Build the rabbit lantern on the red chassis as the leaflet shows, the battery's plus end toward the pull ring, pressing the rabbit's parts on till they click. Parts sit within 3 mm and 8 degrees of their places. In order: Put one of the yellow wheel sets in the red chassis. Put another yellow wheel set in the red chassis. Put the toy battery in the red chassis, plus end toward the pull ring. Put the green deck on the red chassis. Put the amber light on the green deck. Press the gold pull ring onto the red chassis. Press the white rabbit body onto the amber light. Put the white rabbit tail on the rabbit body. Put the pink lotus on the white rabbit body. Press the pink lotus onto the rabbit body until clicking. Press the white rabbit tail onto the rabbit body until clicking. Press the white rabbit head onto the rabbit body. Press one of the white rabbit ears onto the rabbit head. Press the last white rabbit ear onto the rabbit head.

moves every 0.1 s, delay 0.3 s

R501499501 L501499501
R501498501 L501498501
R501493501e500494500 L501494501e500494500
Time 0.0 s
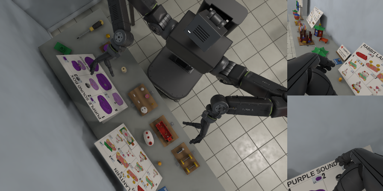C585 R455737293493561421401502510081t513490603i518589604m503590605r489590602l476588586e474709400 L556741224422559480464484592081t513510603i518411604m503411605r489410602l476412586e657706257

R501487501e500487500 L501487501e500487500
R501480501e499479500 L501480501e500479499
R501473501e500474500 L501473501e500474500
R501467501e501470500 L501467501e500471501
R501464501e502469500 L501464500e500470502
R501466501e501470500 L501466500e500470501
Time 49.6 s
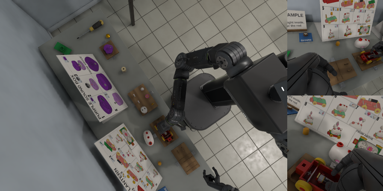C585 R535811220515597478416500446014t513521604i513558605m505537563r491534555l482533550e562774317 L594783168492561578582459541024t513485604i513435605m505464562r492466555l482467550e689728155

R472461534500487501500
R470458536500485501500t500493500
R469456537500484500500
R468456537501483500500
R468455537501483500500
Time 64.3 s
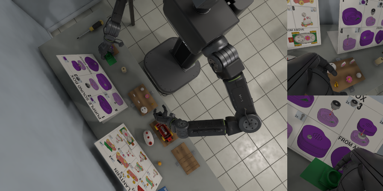C585 R456797327512597480417499445030t512510605i512566605m505538553r492535547l482535543e493759419 L532783248492561578582459541024t513485604i513435605m505464562r492466555l482467550e629728232

B485568500
B485566500
B486564500
B487561500
B487557500
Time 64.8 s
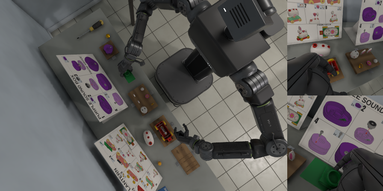C585 R487797298512597480417499444030t512510605i512566605m505538553r492535547l482535543e521760393 L563783219491561578582459541024t513485604i513435605m505464562r492466555l482467550e657728206

B488553500
B489548500
B491542500
B492536500
B493530500
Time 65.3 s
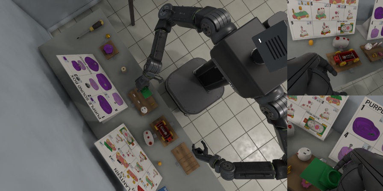C585 R508797279512597480417499444030t512510605i512566605m505538553r492535547l482535543e544759372 L584783200491561578582460541024t513485604i513435605m505464562r492466555l482467550e680728186

B495524500
B496517500
B498510500
hold
hold
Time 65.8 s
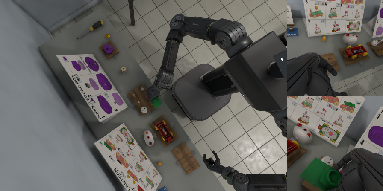C585 R521797267512597480417499444030t512510605i512566605m505538553r492535547l482535543e555759362 L596783188491561578582460541024t513485604i513435605m505464562r492466555l482467550e691728175

hold
hold
hold
hold
hold
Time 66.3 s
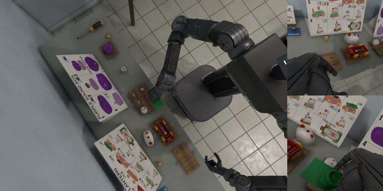C585 R521798266513597480417499444030t512510605i512566605m505538553r492535547l482535543e556760361 L597783188492562578582459541024t513485604i513435605m505464562r492466555l482467550e692728174

hold
R503501491
R507504479
R512507463
R515509451
